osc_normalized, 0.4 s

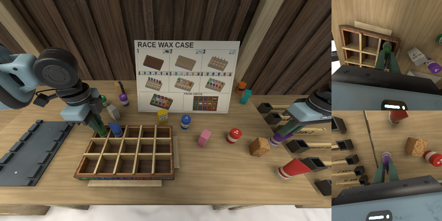R 435 -406 79, 0 0 -100, -11 99 0, 13. L 456 232 86, -2 0 -100, 100 0 -2, 13. Base. Head 0 47. Camera 215 0 423, 68 0 -73, 0 -100 0

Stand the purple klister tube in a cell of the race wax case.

[0.005, 0.000, 0.000, 0.000, 0.000, 0.000, 0.82, -0.001, 0.002, -0.010, 0.000, 0.000, 0.000, 0.57, 0.000, 0.000, 0.000, 0.000, 0.000]
